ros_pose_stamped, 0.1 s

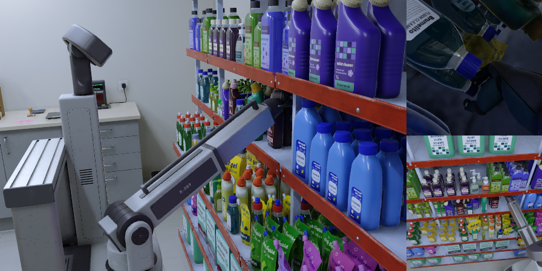R 884 241 511, 91 -40 -10, 40 92 -1, 46, tips 15 17 122, 21 78 123, 4 79 123, -12 78 119, -28 80 107. Base. Camera 35 -1159 832, 21 94 -27, 97 -23 -4
pose: {position: {x: 0.8843, y: 0.2411, z: 0.5112}, orientation: {x: 0.149, y: 0.726, z: -0.139, w: 0.657}}
gripper: {position: 0.0463}
thumb: {thumb_x: 0.0153, thumb_y: 0.0171, thumb_z: 0.1220}
index: {index_x: 0.0210, index_y: 0.0783, index_z: 0.1226}
middle: {middle_x: 0.0041, middle_y: 0.0785, middle_z: 0.1226}
ring: {ring_x: -0.0123, ring_y: 0.0781, ring_z: 0.1191}
little: {little_x: -0.0277, little_y: 0.0799, little_z: 0.1068}
base: {forward: 0.0000, left: 0.0000, turn_left: 0.000}

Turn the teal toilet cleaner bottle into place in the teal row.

pose: {position: {x: 0.8771, y: 0.2434, z: 0.5115}, orientation: {x: 0.147, y: 0.726, z: -0.138, w: 0.657}}
gripper: {position: 0.0460}
thumb: {thumb_x: 0.0151, thumb_y: 0.0167, thumb_z: 0.1220}
index: {index_x: 0.0212, index_y: 0.0783, index_z: 0.1227}
middle: {middle_x: 0.0042, middle_y: 0.0779, middle_z: 0.1225}
ring: {ring_x: -0.0122, ring_y: 0.0783, ring_z: 0.1192}
little: {little_x: -0.0278, little_y: 0.0801, little_z: 0.1067}
base: {forward: 0.0001, left: -0.0001, turn_left: 0.000}
